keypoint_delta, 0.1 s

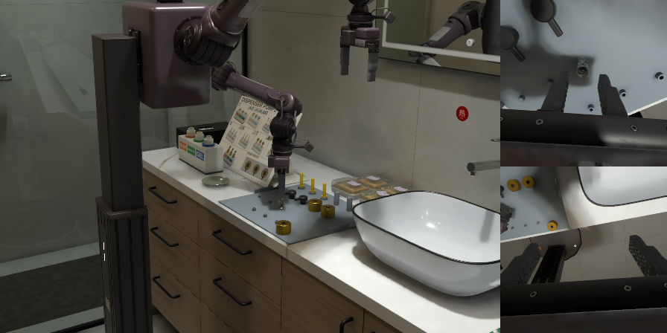R 284 248 1656, 0 100 0, 44 0 -90, 110. L 105 670 1945, 0 100 0, -7 0 -100, 36. Base. Camera 746, 0 29 96, 100 0 0

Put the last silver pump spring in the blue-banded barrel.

R500500500 L499512501 B500500500
